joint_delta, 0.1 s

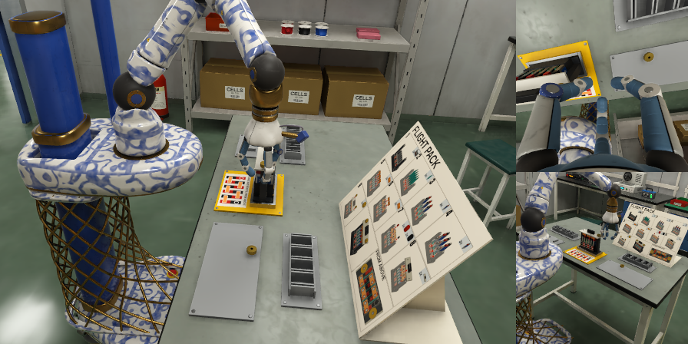R joints -24 32 -66 112 35 59 74, 422 -189 146, 0 0 -100, -67 -74 0, 32, tips 0 -24 146, 21 12 146, -21 12 146. Torso joints 527. Base. Camera 439 -1007 658, -3 85 -53, 100 6 4

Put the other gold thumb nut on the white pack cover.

R629512596481494457229501t500500500i500500500m500500500 B500500500
